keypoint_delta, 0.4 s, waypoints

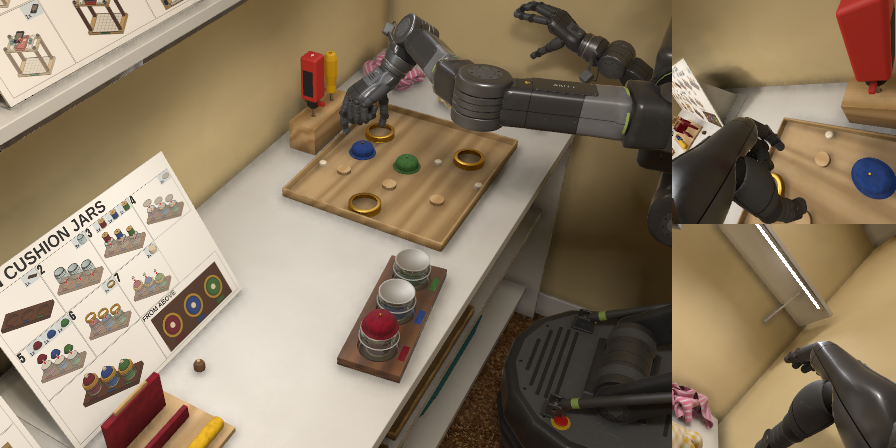R 466 843 1790, -70 41 59, -43 -90 11, 96, tips 15 -12 123, 21 106 124, 4 106 125, -13 107 122, -28 104 102. L 57 890 1448, 1 100 0, 94 -1 33, 44, tips 15 -6 124, 15 -87 125, 6 -43 74, -10 -40 66, -22 -39 60. Base. Camera 1025, 0 63 78, 100 0 0

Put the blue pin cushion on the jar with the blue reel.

R500501501500499500501499500t500500500i500500500r500500500 L499527584503501502494500499t500500500i500500500m500500500r500500500l500500500 B500500500
